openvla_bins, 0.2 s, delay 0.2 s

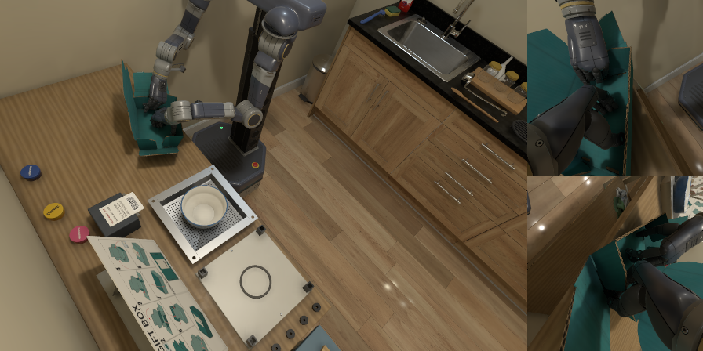R -491 -307 1304, -76 37 53, 36 92 -13, 1, tips 14 34 124, 20 49 125, 5 50 123, -12 48 120, -28 90 109. L -403 -198 1270, -23 54 81, 68 68 -26, 50, tips 10 -13 124, 21 -77 125, 4 -79 125, -13 -79 122, -27 -81 109. Base. Camera 1814, 21 -54 -82

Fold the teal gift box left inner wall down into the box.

128 128 128 128 128 128 0 128 128 128 128 128 128 128 128 128 128 128 128 128 128 128 132 122 133 129 121 117 130 129 128 129 128 127 129 128 128 128 128 128 128 128 128 128 128 128 128
